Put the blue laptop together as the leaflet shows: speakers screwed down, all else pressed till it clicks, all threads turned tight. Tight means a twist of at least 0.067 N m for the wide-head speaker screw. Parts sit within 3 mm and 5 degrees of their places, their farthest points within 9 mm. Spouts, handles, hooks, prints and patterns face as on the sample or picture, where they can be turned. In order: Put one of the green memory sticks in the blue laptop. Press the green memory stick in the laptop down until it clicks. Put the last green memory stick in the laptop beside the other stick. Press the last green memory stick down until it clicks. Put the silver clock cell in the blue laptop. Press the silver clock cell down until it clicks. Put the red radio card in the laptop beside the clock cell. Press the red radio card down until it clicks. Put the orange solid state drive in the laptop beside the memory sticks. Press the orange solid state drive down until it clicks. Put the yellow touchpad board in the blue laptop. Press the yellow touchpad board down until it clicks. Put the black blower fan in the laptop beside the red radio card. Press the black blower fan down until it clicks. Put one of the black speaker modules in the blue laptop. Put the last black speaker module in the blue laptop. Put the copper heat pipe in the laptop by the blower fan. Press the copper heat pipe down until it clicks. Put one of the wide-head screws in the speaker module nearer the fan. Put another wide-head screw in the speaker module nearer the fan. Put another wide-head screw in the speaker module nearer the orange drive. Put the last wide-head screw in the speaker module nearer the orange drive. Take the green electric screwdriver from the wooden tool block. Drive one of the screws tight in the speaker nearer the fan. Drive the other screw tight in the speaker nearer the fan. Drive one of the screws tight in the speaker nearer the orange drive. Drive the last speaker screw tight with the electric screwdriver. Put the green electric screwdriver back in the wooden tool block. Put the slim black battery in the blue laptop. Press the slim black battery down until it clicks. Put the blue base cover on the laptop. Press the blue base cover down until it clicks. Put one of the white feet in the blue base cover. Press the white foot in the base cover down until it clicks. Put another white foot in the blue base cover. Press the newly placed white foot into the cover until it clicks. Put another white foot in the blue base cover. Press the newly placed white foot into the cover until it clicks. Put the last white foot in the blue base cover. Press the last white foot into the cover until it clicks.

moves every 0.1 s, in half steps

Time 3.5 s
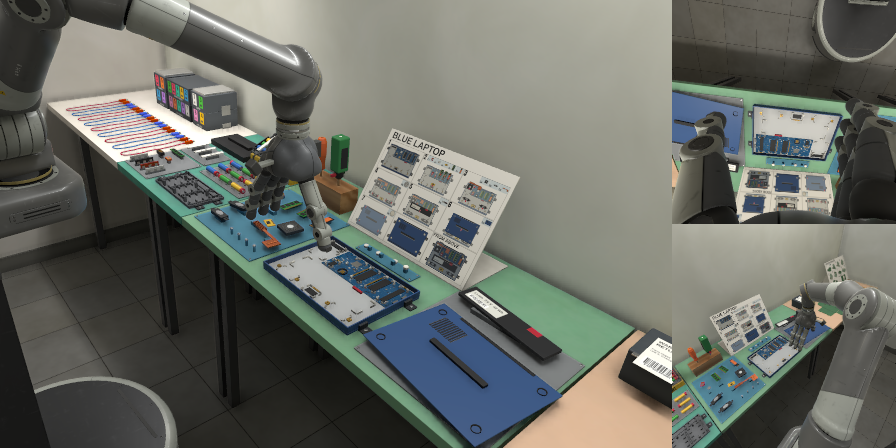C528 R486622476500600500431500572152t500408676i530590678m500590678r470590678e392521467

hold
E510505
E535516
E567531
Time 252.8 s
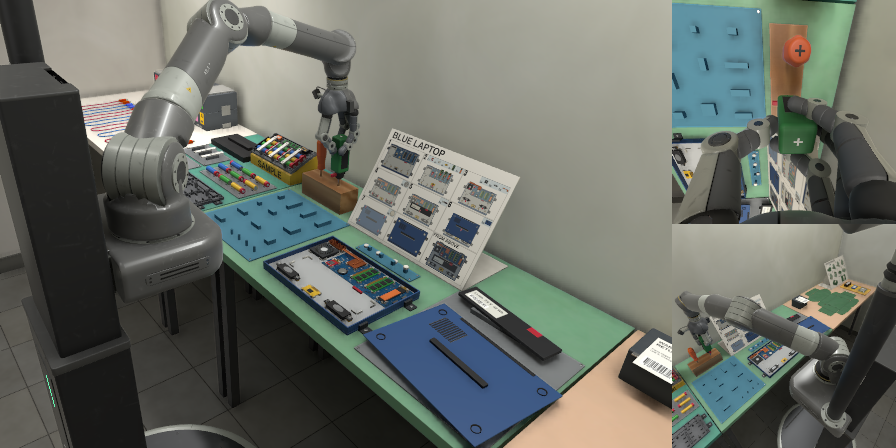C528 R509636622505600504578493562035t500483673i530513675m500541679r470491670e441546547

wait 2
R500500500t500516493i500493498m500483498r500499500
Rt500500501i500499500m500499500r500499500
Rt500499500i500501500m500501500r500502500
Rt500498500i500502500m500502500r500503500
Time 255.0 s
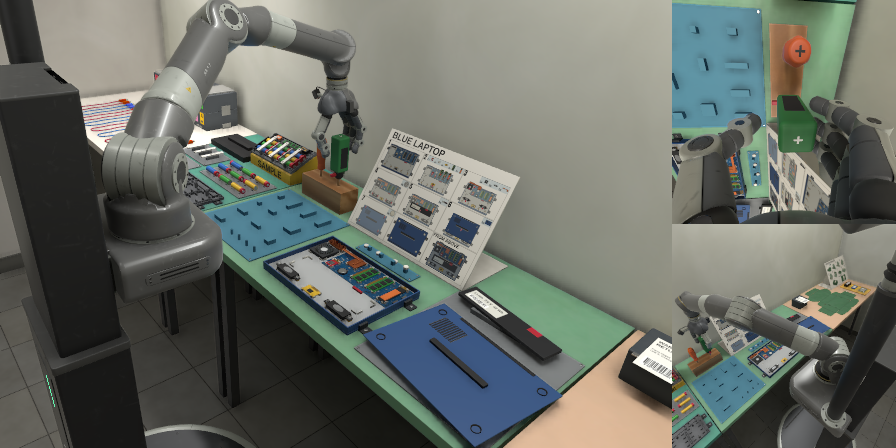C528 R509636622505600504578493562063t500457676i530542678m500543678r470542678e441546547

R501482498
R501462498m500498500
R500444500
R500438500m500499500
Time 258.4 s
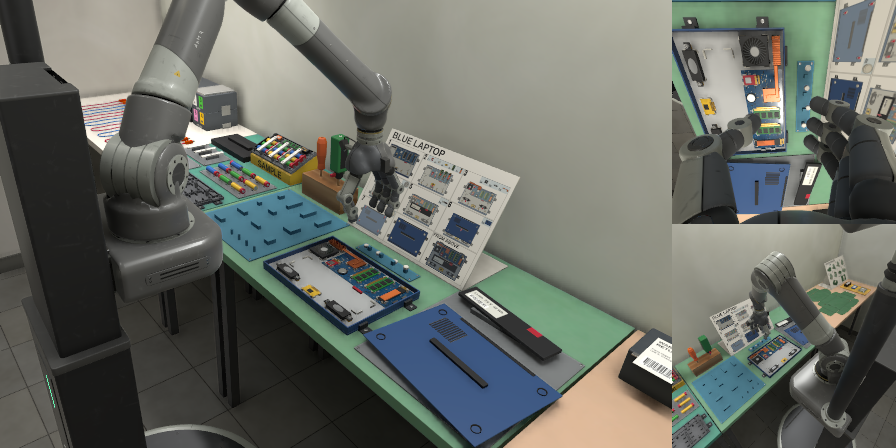C528 R527644538505600504581494558063t500456676i530543678m500542678r470542678e447516518

Rt500468504i500554496m500531503r500547500
Rt500458500i500560489m500541500r500565486
Rt500468498i500557478m500534497r500558477
Rt500483497i500529485m500519496r500528485
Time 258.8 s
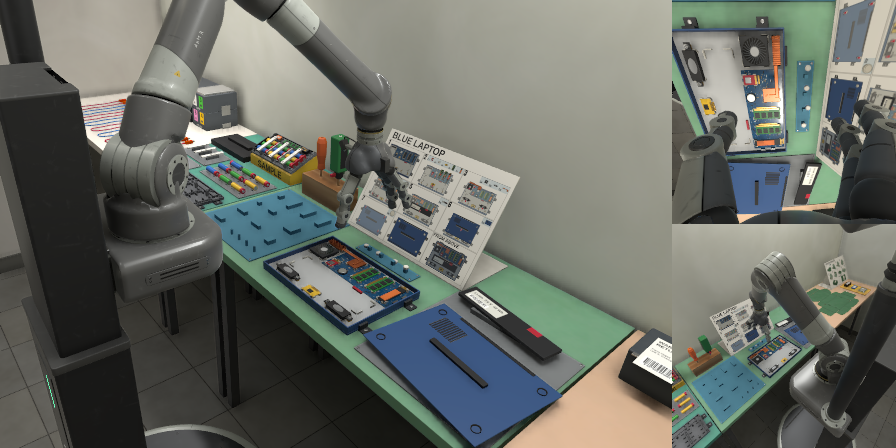C528 R527644538505600504581494558144t500417679i530606670m500584680r470609669e447516518

Rt500490496i500514490r500514489
Ri500508493r500507494
Rt500495498i500506495
Rt500498497m500497499r500503497
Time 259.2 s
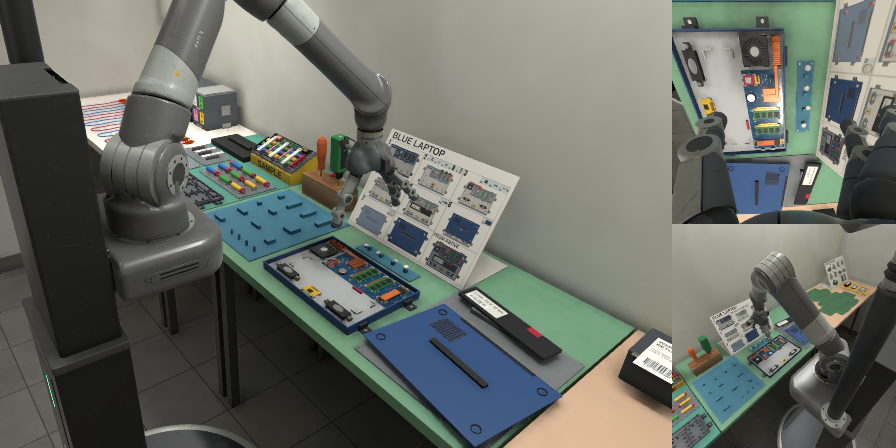C528 R527644538505600504581494558152t500408676i530623658m500591678r470624658e447516518

Rt500513504m500481506
Rt500518506m500476507
Rt500520506m500476505
Rt500516503m500483502
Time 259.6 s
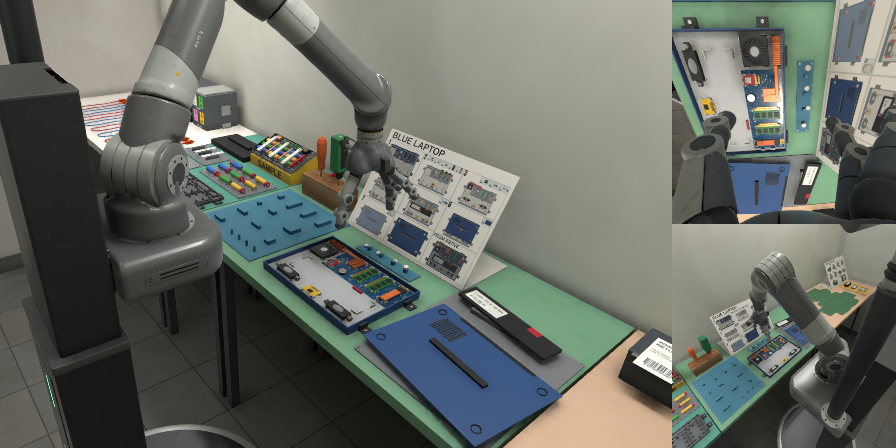C528 R527644538505600504581494558122t500423681i530625657m500568684r470624657e447516518

Rt500511501m500488500
Rt500510500m500490499
Rt500511500m500491499
Rt500512499m500491498
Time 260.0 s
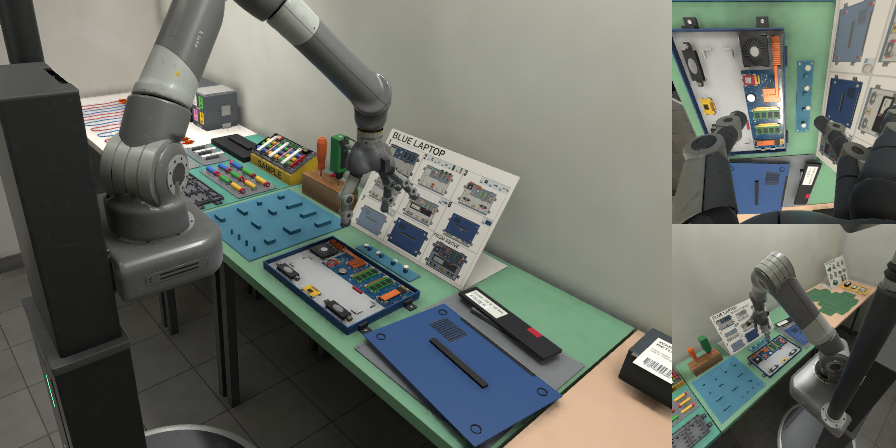C528 R527644538505600504581494558093t500436682i530625657m500553684r470624657e447516518

Rt500514498m500492498
Rt500514497m500492498
Rt500515496m500492497
Rt500513496m500493497
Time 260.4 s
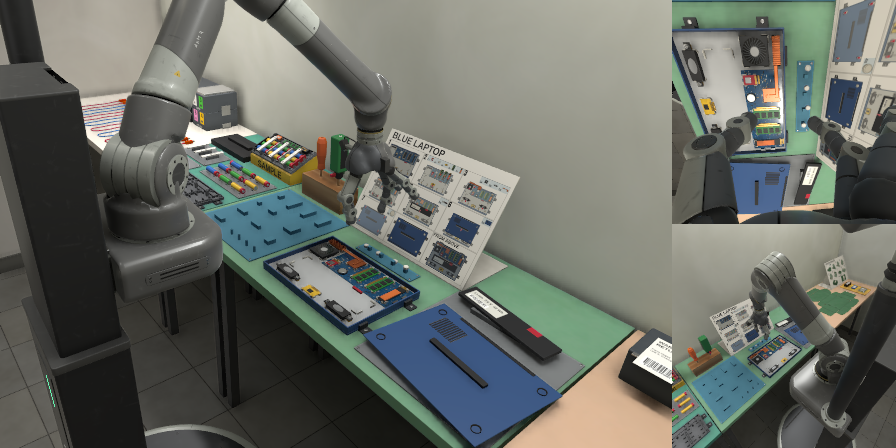C528 R527644538505600504581494558067t500453679i530625657m500543681r470624657e447516518

R505502491500502500500t500494497m500499490
R513508477t500498493
R529516457t500500492m500503493
R546522437500502500500t500503493m500499493
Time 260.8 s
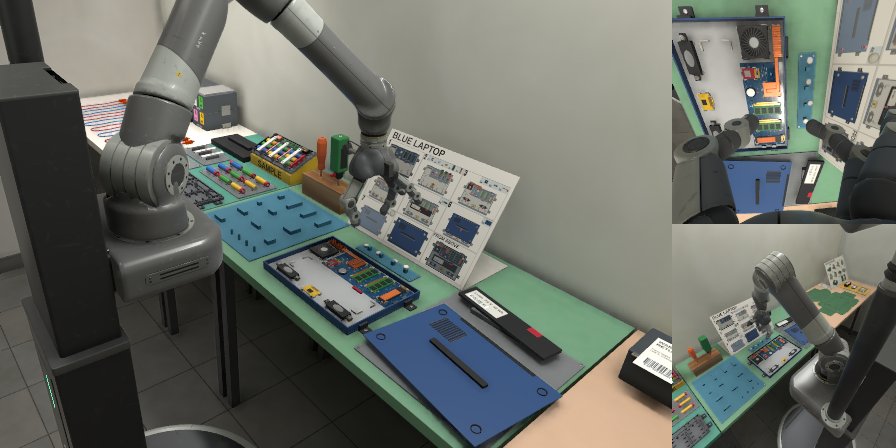C528 R530646533505600503582494557062t500455673i530625657m500540671r470624657e450516517

R559528424t500504492m500497492e556518493
R567530420501502498500t500504493m500497494e563524494
R573530425501504498500t500503494
R578530429t500502497m500499500
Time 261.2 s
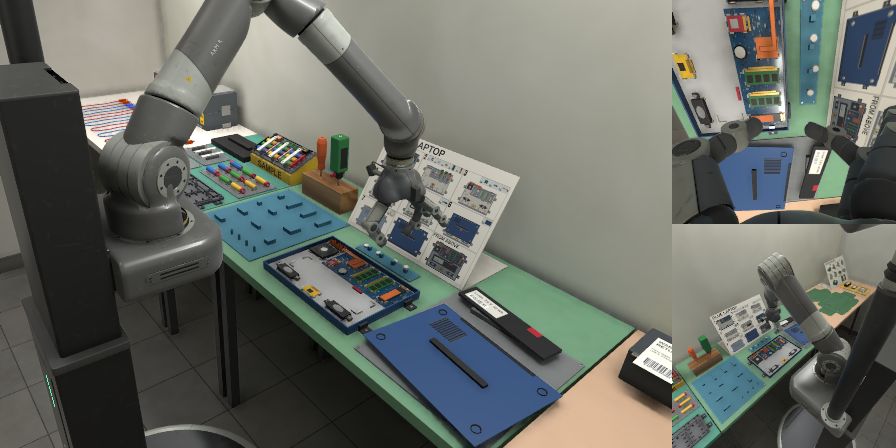C528 R545652517505600504583494555053t500461664i530625657m500537664r470624657e464522516

R581532431500502500500t500502503i500497502m500492498r500498502
R584530434500502500500t500498503i500501500m500501500r500501500
R586530435t500500499i500501499m500499500r500501500
R585530437501504498500t500500497m500504501e570552478
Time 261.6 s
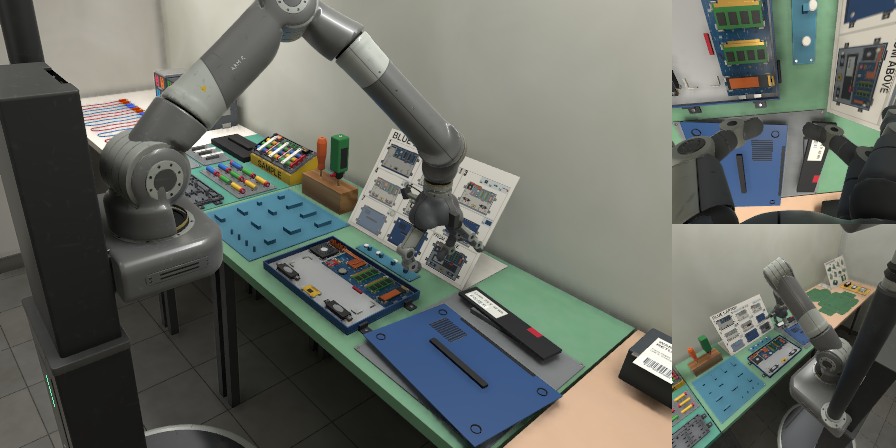C528 R563659502504600503584495554050t500461664i530624657m500535663r470625656e482531511

R588530439t500500497
R590528443500504497500
R592528447
R592528453
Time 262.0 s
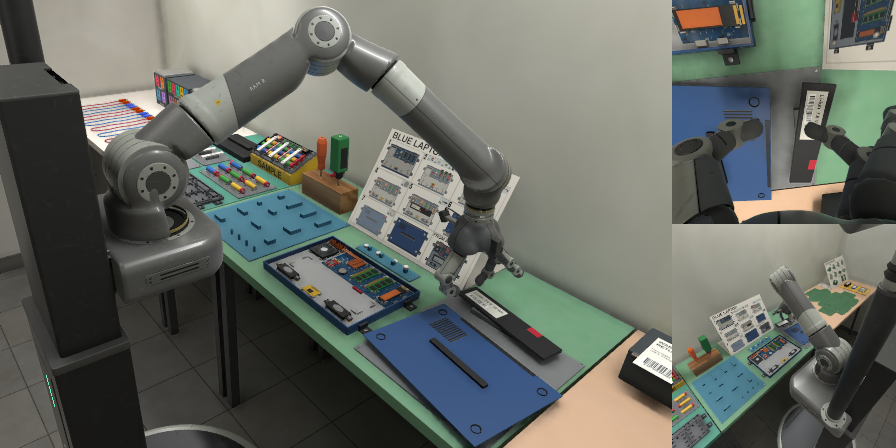C528 R583666489504600503585495552052t500461661i530624657m500537664r470624658e498545504

R588526462501502498500
R579520470
R560514478500502497500
R540510488
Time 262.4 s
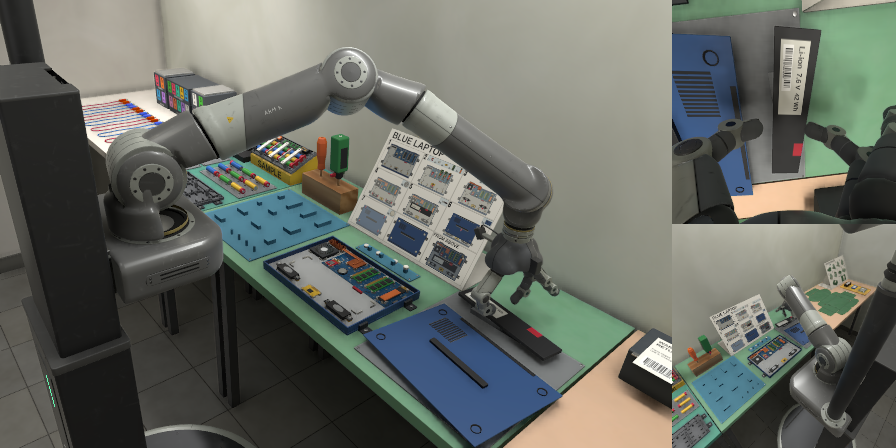C528 R600671482504600503586495551052t500461661i530624657m500537664r470624658e509560496

R522504494
R508500499
hold
hold
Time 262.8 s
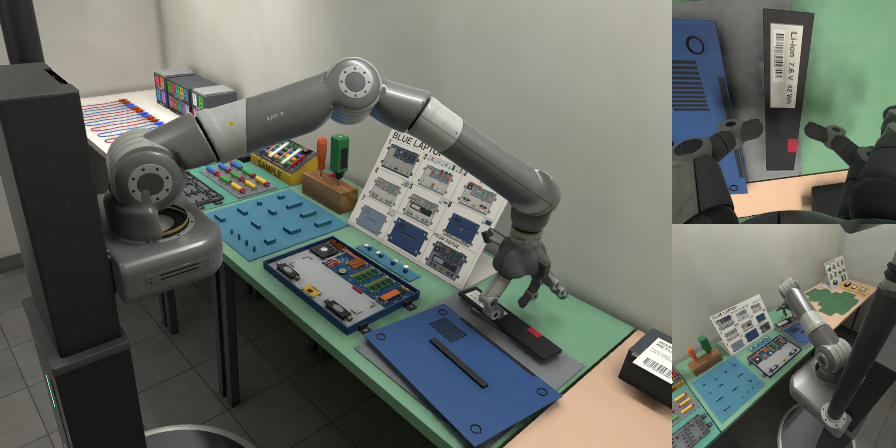C528 R603672481505600503586494551052t500461661i530624657m500537664r470624658e511563494

hold
R499516502
R498530503
R500532503e505522506
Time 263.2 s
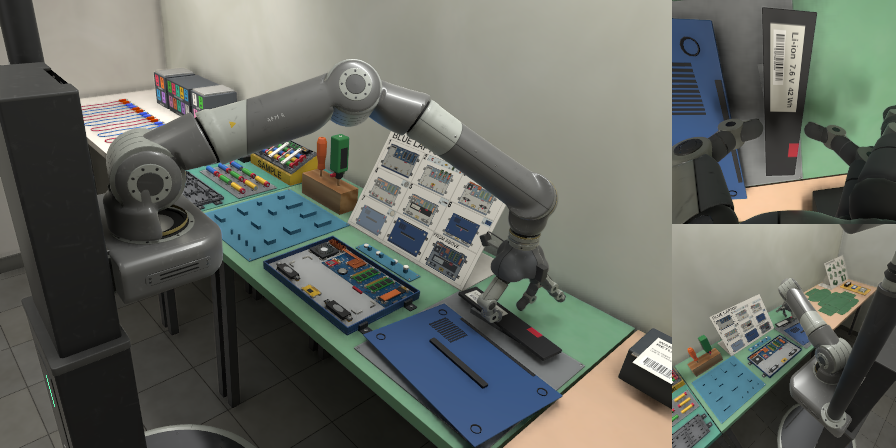C528 R603675481505600503586494551052t500461661i530624657m500537664r470624658e511564494

R500524503
R499514502
hold
hold
